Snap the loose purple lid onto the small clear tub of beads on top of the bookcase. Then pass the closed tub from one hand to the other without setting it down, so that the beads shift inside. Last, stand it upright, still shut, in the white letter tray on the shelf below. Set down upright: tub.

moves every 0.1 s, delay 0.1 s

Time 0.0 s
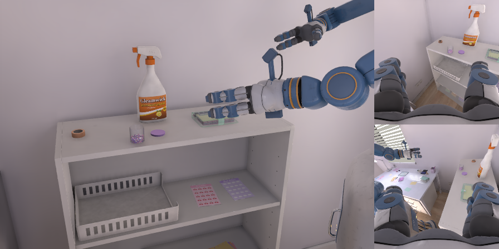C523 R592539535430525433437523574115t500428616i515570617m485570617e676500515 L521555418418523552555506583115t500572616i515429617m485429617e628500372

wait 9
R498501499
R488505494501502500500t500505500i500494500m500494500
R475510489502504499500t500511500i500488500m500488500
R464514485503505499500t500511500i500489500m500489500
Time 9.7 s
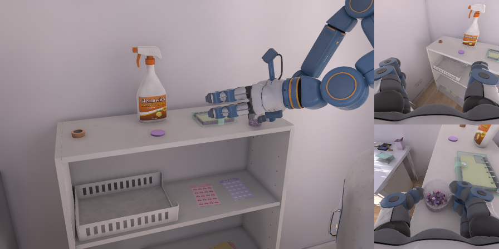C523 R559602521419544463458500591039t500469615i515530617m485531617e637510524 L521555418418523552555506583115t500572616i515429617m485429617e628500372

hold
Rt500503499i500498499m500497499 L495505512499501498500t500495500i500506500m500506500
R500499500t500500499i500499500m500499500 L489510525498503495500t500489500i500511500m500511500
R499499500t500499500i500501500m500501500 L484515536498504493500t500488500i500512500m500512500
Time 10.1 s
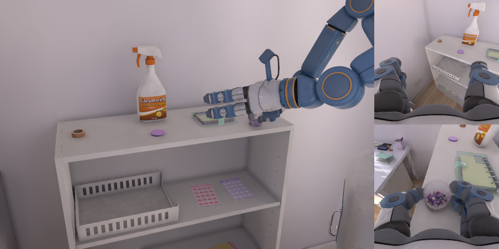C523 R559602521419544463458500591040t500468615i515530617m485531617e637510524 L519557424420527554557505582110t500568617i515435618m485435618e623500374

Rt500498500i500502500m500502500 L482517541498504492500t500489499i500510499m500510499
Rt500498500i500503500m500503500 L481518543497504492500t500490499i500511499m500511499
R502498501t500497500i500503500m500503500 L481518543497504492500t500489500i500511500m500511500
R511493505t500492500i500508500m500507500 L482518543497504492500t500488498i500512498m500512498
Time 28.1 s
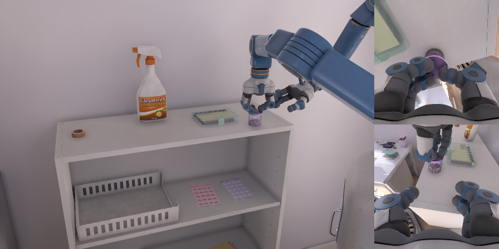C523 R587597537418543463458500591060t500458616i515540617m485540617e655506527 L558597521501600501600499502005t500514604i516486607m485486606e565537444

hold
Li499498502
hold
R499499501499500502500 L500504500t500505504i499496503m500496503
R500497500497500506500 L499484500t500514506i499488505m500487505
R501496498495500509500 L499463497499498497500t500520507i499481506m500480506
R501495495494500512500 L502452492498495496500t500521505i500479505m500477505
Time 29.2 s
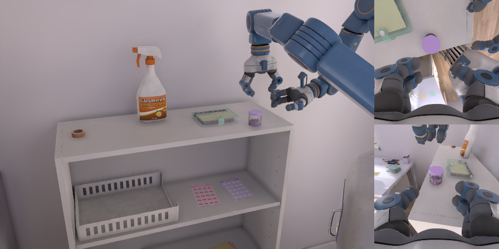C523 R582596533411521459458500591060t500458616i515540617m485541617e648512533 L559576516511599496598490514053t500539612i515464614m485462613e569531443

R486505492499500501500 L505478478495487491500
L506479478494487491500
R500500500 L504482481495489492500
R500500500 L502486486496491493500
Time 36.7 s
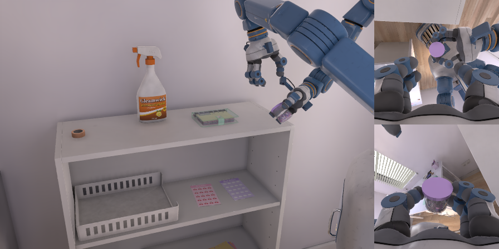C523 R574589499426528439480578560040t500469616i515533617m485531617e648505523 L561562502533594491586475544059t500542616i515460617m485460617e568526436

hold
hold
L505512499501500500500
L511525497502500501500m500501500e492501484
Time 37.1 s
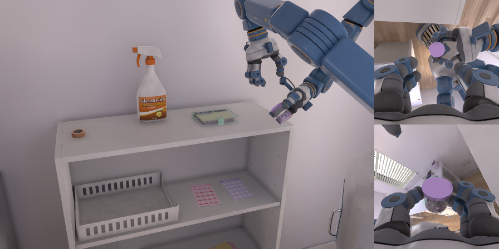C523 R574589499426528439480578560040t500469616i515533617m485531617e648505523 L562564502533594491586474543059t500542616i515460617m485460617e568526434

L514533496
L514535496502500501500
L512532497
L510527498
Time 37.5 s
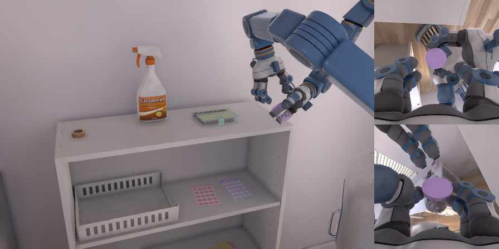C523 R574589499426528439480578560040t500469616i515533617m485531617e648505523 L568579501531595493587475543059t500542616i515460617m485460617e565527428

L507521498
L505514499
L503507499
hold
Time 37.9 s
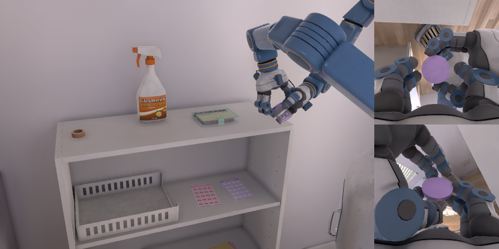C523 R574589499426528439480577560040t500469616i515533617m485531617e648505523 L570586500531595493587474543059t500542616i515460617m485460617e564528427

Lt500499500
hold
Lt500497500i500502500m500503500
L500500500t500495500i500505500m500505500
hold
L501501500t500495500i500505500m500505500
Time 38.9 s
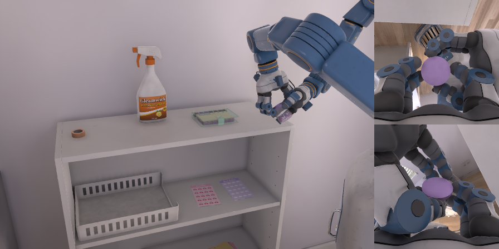C523 R574589499426528439480578560040t500469616i515533617m485531617e648505523 L570586500531595493587474543043t500533616i515467617m485468617e564528427

Lt500501500i500504500m501500500
Li500504500
Lt500498499i500501500m500502499
Lt500494499m500504499
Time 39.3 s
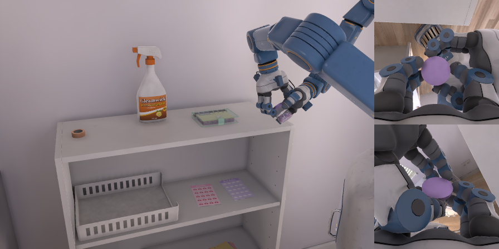C523 R574589499426528439480578560040t500469616i515533617m485531617e648505523 L570586500531595493587474543043t500534616i515469617m485468618e564528427

Lt500493498i500501499m500505499
hold
Li500502499
hold
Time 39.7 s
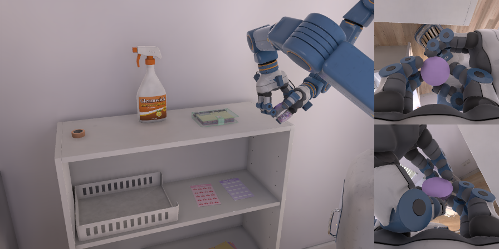C523 R574589499426528439480578560040t500469616i515533617m485531617e648505523 L570586500531595493587474543040t500532616i516469617m484469617e564528427

Lt500496499
Rt500506498i500495499m500496499
Rt500502500i500498500m500498500
Rt500499500i500501500m500501500
R501499501t500499500i500501500m500501500
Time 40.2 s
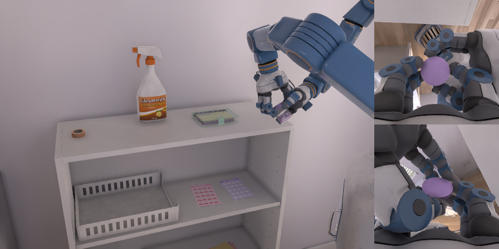C523 R574589499426528439480577560041t500469616i515533618m485531618e648505523 L570586500531595493587475543040t500532616i516469617m484469618e564528427

Rt500498500i500502500m500502500
R501500500t500498500i500503500m500503500
R502499501t500493500i500506500m500506500
R510496507t500493500m500506500
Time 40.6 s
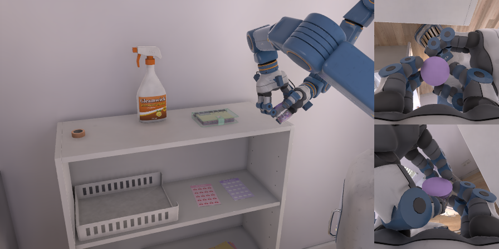C523 R574589500426528439480578560046t500466616i515536618m485534618e649505523 L570586500531595493587474543040t500531616i516469617m484469618e564528427

R519493515i500503500
R528491522501500500500 L501499500
R534490526503500500500 L499499499500500501500
R537492527507500499500 L489498495502498504500
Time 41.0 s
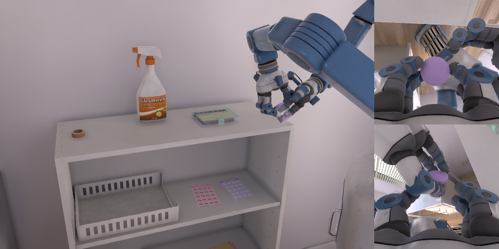C523 R586585509426529440480576562056t500460616i515539618m485539618e661503522 L570586500531595493587475543040t500531616i516469617m484469618e564528427

R538495526511500499500 L478498490505495507500e499494481
R538498525514500499500 L469497486507493510500e500491473
R536499523515500498500 L464497484508492512500e503488470
R530499519513500498500 L461497484509492512500i499503499
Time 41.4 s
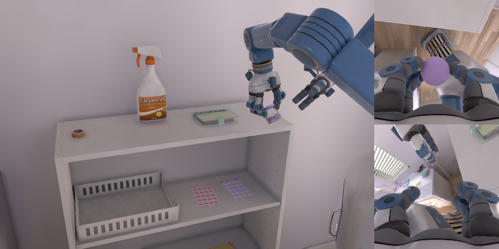C523 R602584520426542447482563575057t500460616i515539618m485539618e678500516 L557585495517598505585483549040t500531616i516469617m484469618e564524417

R522500514510500499500 L461497484509491512500
R511500508 L461497483509491513500
L461497483509492513500
L461497484509492512500
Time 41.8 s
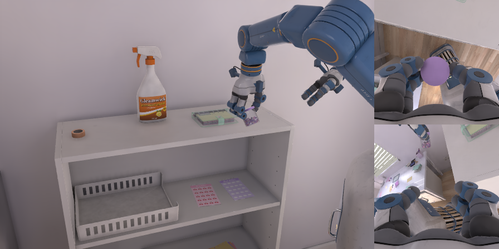C523 R608584523426547451483557581057t500460616i515539618m485539618e683500513 L542584488499598518581490557040t500531616i515469617m484469618e567520408

L461497484508491512500
R500500500501500500500 L461497484508491513500e506496482
L461497484509492513500
L461497484509492513500
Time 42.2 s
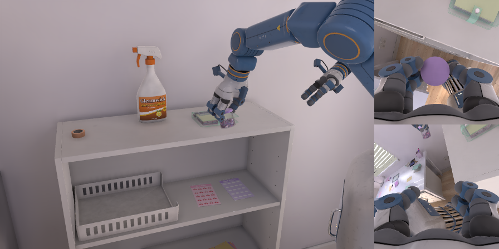C523 R608584524427547451483556581057t500460616i515539618m485539618e683500513 L524583482478593530575496566040t500531616i515469617m484469618e570517399

L463498484509491512500
L471498487507493510500
L479498491505495507500
L489498495
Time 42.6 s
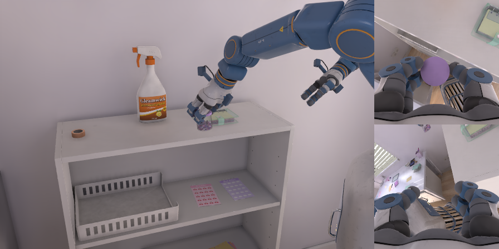C523 R608584523427547451483556581057t500460616i515539618m485539618e683500513 L509583475460584537567499574040t500531616i515469617m484469618e572516394

hold
L500499501500500501500
L501500501
L501500500
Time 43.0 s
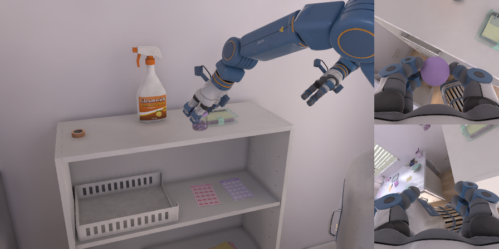C523 R608584524427547451483556581057t500460616i515539618m485539618e683500513 L507582475458582537566500575040t500531616i515469617m484469618e572515393

hold
hold
Lm502505498
hold
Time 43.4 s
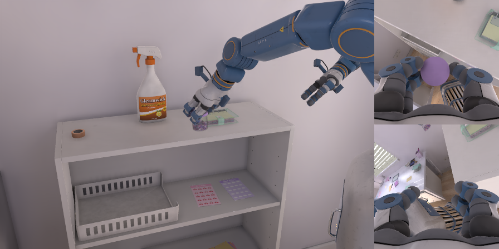C523 R608584523427547451483556581057t500460616i515539618m485539618e683500513 L507582475458582537566500575040t500531616i515469617m484469618e573515393

R501501499 L500501500
R501506499e501507500 L500506500e499508499
R500512500e502514500 L501512500e499514499
R500517500e501519500 L501517500e500519499
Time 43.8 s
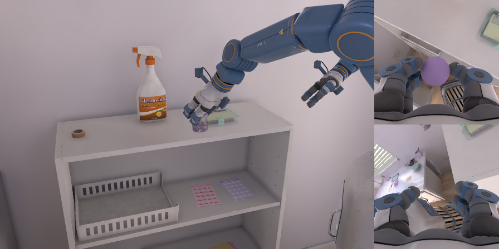C523 R608586523427547451483556581057t500460616i515539618m485539618e683501513 L507585475458582537566500575040t500531616i515469617m485469617e572517393

R500522500e498520501 L500521500e500520500
R500526500e494521504 L500526499e499522501
R500523500e497520502 L500524500e499521500
R501520500e500520500 L500520500e500520500
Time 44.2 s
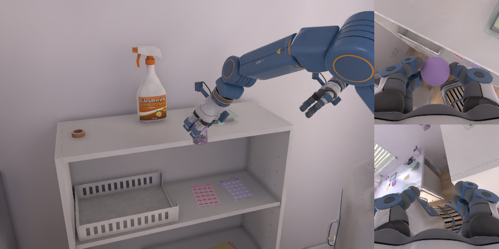C523 R608598523427547451483556581057t500460616i515539618m485539618e682512514 L507596475458583537566500575040t500531616i515469617m485469617e572528393

R501519500e500520500 L501518500e500520500
R500518500e501520499 L501517500e501519500
R500519500e501520499 L500519500e501520500
R500520500e501521500 L500519500e500520500
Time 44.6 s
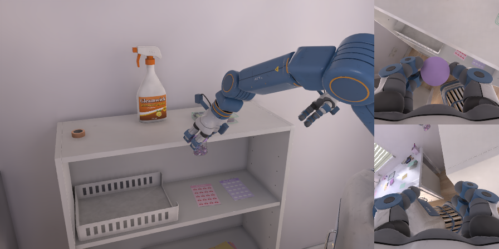C523 R608605523427547451483556581057t500460616i515539618m485539618e682519514 L507604475458582537566500575040t500531616i515469617m485469617e572535393

R500520500e500520500 L500520500e500520500
R501521500e499520501 L500521499e500520500
R501520500e500520500 L501520500e500520500
R500519499e501520499 L501519500e500520500
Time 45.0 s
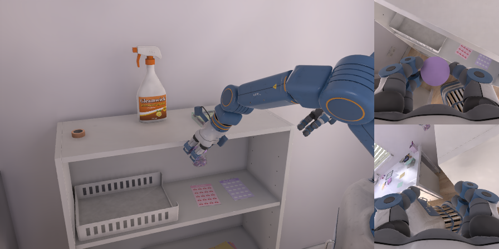C523 R608616523427547451483556581057t500460616i515539618m485539618e682530514 L507614475458582537566500575040t500531616i515469617m485469617e572546393

R500519500e500520500 L500519500e500520500
R500519500e500520500 L500518499e500520500
R500518500e502520499 L500517500e501520499
R501514500e506520496 L500514500e501519499
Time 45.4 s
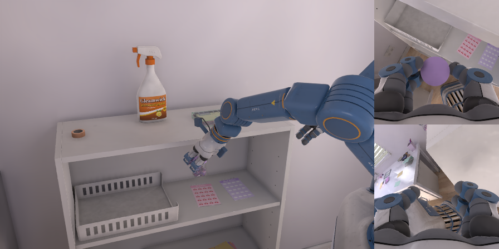C523 R608623523427547451483556581057t500460616i515539618m485539618e682537514 L507622475458582537566500575040t500531616i515469617m485469617e572553393

R501509500e506515496 L501509500e501514499
Le501505500
hold
hold
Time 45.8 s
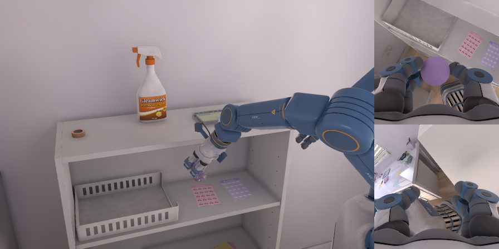C523 R608626523427547452483556581057t500460616i515539618m485539618e684543513 L507625475457582537566500575040t500531616i515469617m485469617e572558393

hold
hold
L490502499503503503500
L479505499506506506500
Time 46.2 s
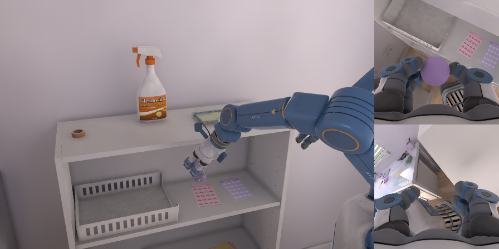C523 R608627523427547451483556581057t500460616i515539618m485539618e684542513 L507625475457582538567500575040t500531616i515469617m485469617e572558393

L471516499508507508500
L467526502509508510500
L468535504509509510500
L471540506508508509500
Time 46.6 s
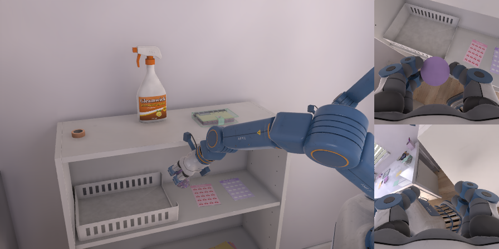C523 R608627523427547451483556581057t500460616i515539618m485539618e684543513 L494634475453571553575500566040t500531616i515469617m485469617e566565391

L472540511507506508500
R500500500 L472537518506505506500
L472533526504504504500e474548514
L472529531502502503500e476552520
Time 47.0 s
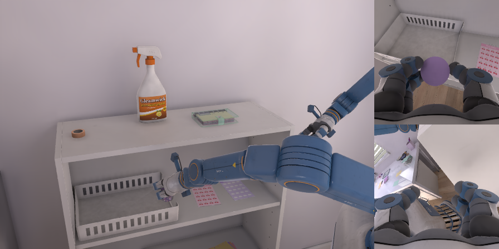C523 R608627523427547452483556581057t500460616i515539618m485539618e684543513 L481651482452560564581502559040t500531616i515469617m485469617e554581394

L473525535
L474523536499500500500
L477525533496500498500
L481527526493500495500
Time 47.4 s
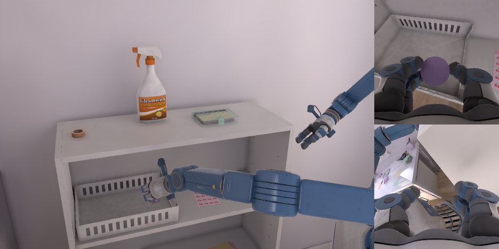C523 R608627523427547452483556581057t500460616i515539618m485539618e684543513 L470662497452560564581503558040t500531616i515469617m485469617e546605405

L489525516491500494500
L497521507491499493500
L500515502492499494500
L501512501493500495500
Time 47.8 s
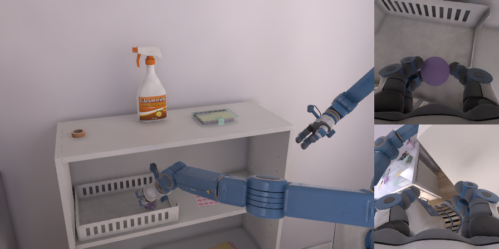C523 R608627523427547452483556581057t500460616i515539618m485539618e684543513 L465673502459573554581503558040t500531616i515469617m485469617e546620424

L501510501495500497500
L501508500
L500506499
L500506499
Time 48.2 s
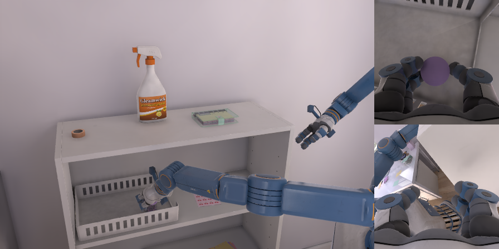C523 R608627523427547451483556581057t500460616i515539618m485539618e684543513 L466677503461577551582503558040t500531616i515469617m485469617e547622429

hold
hold
hold
hold
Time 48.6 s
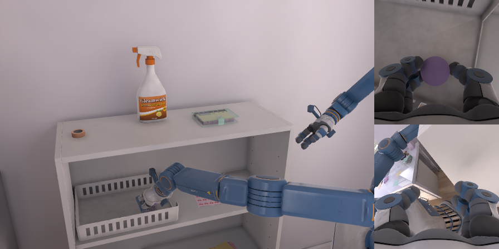C523 R608627523427547451483556581057t500460616i515539618m485539618e684543513 L466678503461577551581503558040t500531616i516469617m485469617e547623429

Lt500497499i499502499m500504499
L500500501t500499500i500501500m500501500
Lt500501500i500499500m500499500
Lt500501500m500499500
Lt500502500i500498500m500498500
L501498499t500503500i500497500m500497500
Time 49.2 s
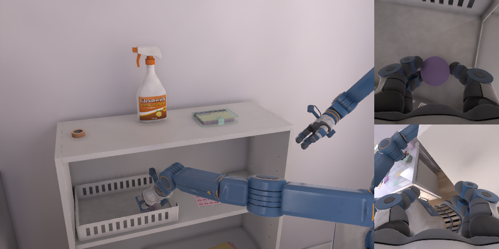C523 R608627523427547451483556581057t500460616i515539618m485539618e684543513 L466678503461577551581503558042t500533616i516468617m485468617e548623429

L503490496t500507500i500493500m500494500
L505481491501500501500t500508500i499492500m500493500
L511474482503500502500
L517469474504500503500t500504500e496463446
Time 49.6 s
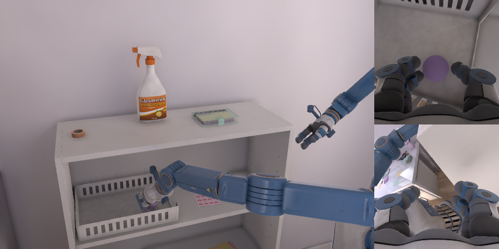C523 R608627523427547451483556581057t500460616i515539618m485539618e684543513 L467672500460576552581503558054t500539616i516462617m485462617e545614418

L520469469505500503500e502462445
L520471468506501504500
L520472467506501504500
L521472467506500504500
